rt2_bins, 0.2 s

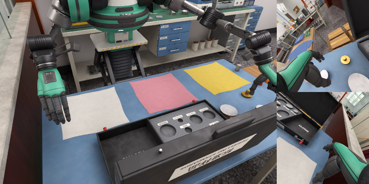R 409 -347 129, 0 1 -100, 100 0 0, 96, tips 15 -12 123, 21 106 124, 4 106 125, -13 107 122, -28 104 102. L 630 370 107, 1 0 -100, -97 -25 -1, 69, tips 15 -5 125, 24 -89 126, 6 -89 126, -10 -40 66, -21 -39 60. Base. Camera 925 -301 546, -72 33 -61, 41 91 1

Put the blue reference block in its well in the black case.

0 128 128 128 128 128 128 0 128 128 128 128 128 128 128 128 128 128 128 128 128 128 128 126 152 120 128 129 129 65 128 129 128 128 128 128 128 127 128 128 128 128 128 128 128 128 128 128
